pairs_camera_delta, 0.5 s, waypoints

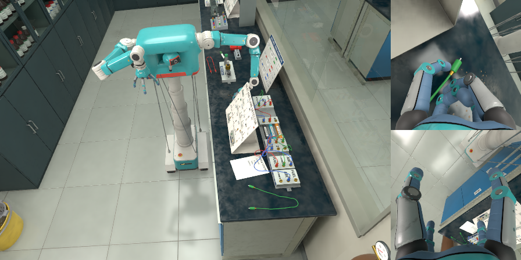R -301 -278 1545, 8 66 74, 100 -8 -4, 126, tips 0 -73 123, 72 0 123, 0 72 123, -72 0 123. L 310 -231 1987, -62 65 43, -73 -29 -61, 0, tips 0 -18 96, 20 0 123, 0 17 68, -20 0 123. Base. Camera 2226, -8 -66 -74

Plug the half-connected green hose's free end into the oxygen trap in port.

R: position x=+0 y=+0 z=+0 thumb thumb_x=+0 thumb_y=+0 thumb_z=+0 | L: position x=-1 y=+12 z=+14 thumb thumb_x=+0 thumb_y=-6 thumb_z=-11 index index_x=+0 index_y=+0 index_z=+0 middle middle_x=+0 middle_y=+1 middle_z=+11 ring ring_x=-1 ring_y=+0 ring_z=-1
